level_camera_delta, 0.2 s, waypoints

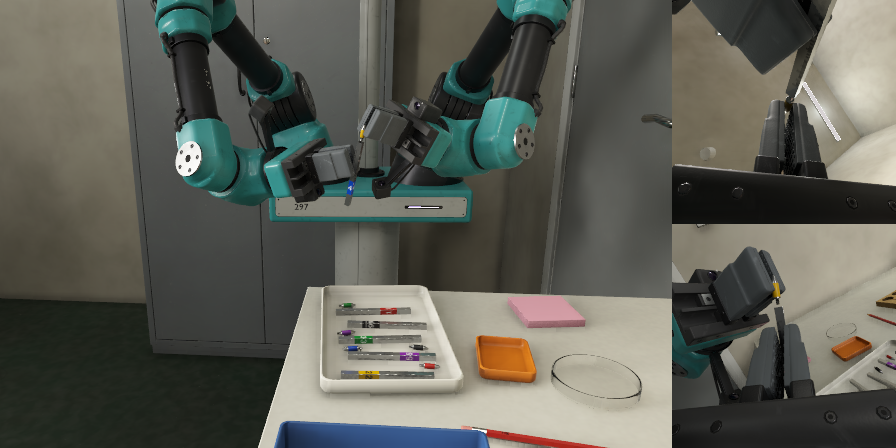R 13 152 793, 84 -22 -49, -46 20 -87, 6. L 51 97 776, -74 -29 -61, 51 34 -79, 5. Camera 347, 0 29 96, 100 0 0

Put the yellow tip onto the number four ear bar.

R500500500500500500495 L500503501500500500495
